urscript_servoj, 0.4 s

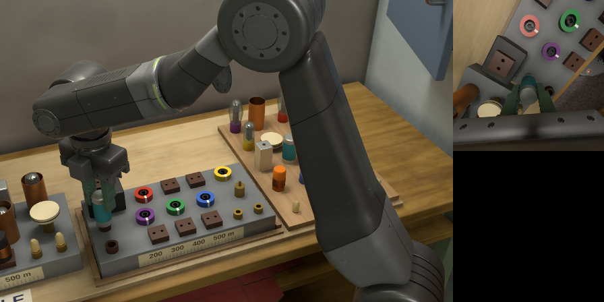R joints -41 35 79 0 66 100, 491 292 920, 0 0 -100, -85 -52 0, 29. Torso joints 375. Base. Camera -268 468 1575, 70 -40 -59, -49 -87 1
servoj([-0.7207, 0.6108, 1.3790, 0.0014, 1.1484, 1.7429])
rq_move(188)
set_torso([0.375])
set_base([0.000, 0.000, 0.0000])

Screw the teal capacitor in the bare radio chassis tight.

servoj([-0.7207, 0.6114, 1.3760, -0.0010, 1.1520, 2.7142])
rq_move(199)
set_base([0.000, 0.000, 0.0001])
